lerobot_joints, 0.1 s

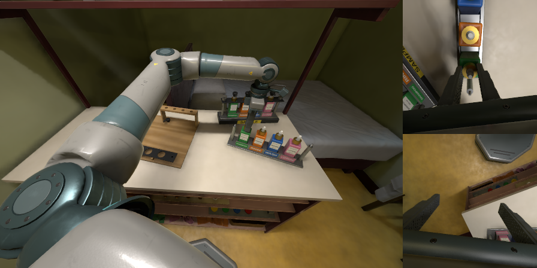R joints 118 58 -92 127 -65 98 -109, 438 -284 258, 0 0 -100, 0 100 0, 128. L joints 99 28 -97 90 -82 88 -10, 652 134 127, -1 0 -100, -95 -33 1, 30. Torso joints 684. Base. Head 34 44. Camera 123 45 553, 59 40 -70, 56 -83 0
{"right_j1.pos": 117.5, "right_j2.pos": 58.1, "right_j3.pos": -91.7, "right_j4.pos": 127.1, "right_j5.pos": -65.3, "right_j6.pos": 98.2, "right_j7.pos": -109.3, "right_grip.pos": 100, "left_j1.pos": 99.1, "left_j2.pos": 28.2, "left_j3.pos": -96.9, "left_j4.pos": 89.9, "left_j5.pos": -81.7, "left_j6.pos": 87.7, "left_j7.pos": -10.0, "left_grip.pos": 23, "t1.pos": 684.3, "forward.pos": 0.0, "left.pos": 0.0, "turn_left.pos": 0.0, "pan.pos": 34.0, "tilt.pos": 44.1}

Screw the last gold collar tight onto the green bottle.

{"right_j1.pos": 117.5, "right_j2.pos": 58.1, "right_j3.pos": -91.7, "right_j4.pos": 127.1, "right_j5.pos": -65.2, "right_j6.pos": 98.3, "right_j7.pos": -109.3, "right_grip.pos": 100, "left_j1.pos": 98.0, "left_j2.pos": 28.6, "left_j3.pos": -94.9, "left_j4.pos": 90.6, "left_j5.pos": -83.5, "left_j6.pos": 88.7, "left_j7.pos": -47.4, "left_grip.pos": 15, "t1.pos": 684.2, "forward.pos": 0.0, "left.pos": 0.0, "turn_left.pos": 0.0, "pan.pos": 34.0, "tilt.pos": 44.1}
